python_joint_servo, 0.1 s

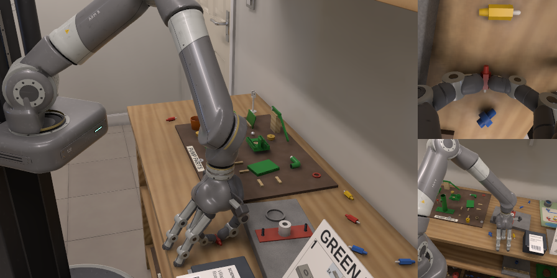R joints -34 48 -48 112 34 52 76, 553 -46 7, -3 -4 -100, -67 -74 5, 4, tips 0 -17 158, 30 106 170, 0 11 160, -30 107 170. Torso joints 740. Camera 818 -793 675, -31 83 -46, 94 35 0
arm.servo_j([-0.599, 0.844, -0.843, 1.948, 0.600, 0.915, 1.329])
arm.gripper.move(0.004)
arm.move_thumb(0.000, -0.017, 0.158)
arm.move_index(0.030, 0.106, 0.170)
arm.move_middle(0.000, 0.011, 0.160)
arm.move_ring(-0.030, 0.107, 0.170)
torso.move(0.740)

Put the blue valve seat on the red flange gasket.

arm.servo_j([-0.582, 0.837, -0.825, 1.957, 0.630, 0.900, 1.308])
arm.gripper.move(0.006)
arm.move_thumb(0.000, -0.019, 0.158)
arm.move_index(0.030, 0.107, 0.170)
arm.move_middle(0.000, 0.012, 0.160)
arm.move_ring(-0.030, 0.108, 0.170)
